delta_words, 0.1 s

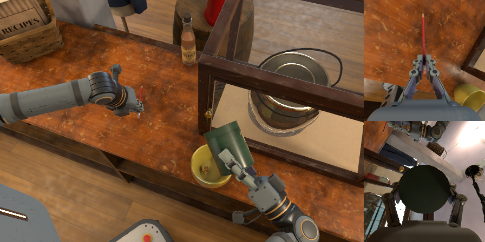R 77 632 235, -63 -21 75, -27 -84 -47, 82. L -183 791 450, 20 94 28, 97 -23 8, 6. Camera 878, -5 89 45, 100 5 0

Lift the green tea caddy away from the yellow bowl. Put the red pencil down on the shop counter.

R right 0 close 9 L left 7 down 10 away 7 tipaway 7 cw 9 tipleft 4 open 1
